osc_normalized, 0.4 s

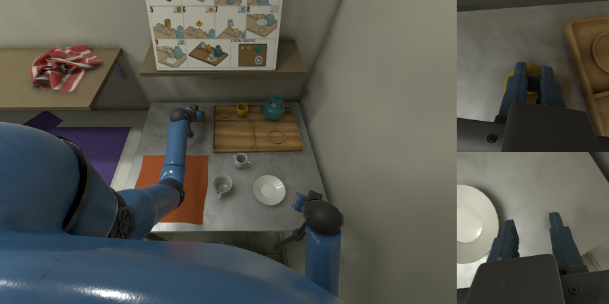R 381 -161 95, 50 -4 -87, -8 -100 0, 36. L 699 380 34, 76 1 -65, 1 -100 0, 16. Base. Head 19 57. Camera 96 23 738, 51 18 -84, 32 -95 0

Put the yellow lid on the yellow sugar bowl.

[0.000, 0.000, 0.000, 0.000, 0.000, 0.000, 0.23, -0.001, 0.006, 0.132, 0.000, 0.000, 0.000, 0.87, 0.000, 0.000, 0.000, 0.000, 0.000]
